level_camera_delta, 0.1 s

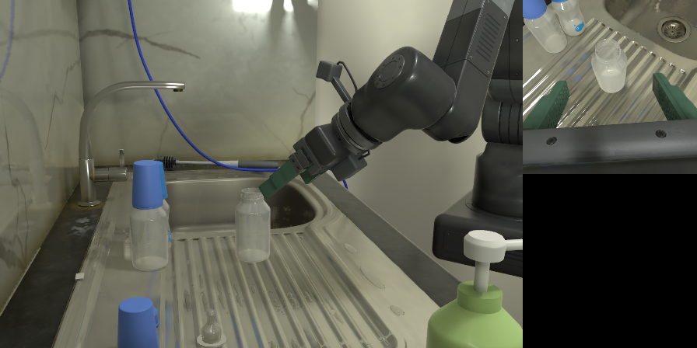R 42 197 772, -60 64 48, 62 0 79, 90. Camera 1187, 0 23 97, 100 0 0

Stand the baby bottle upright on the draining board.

R515480488500500500500
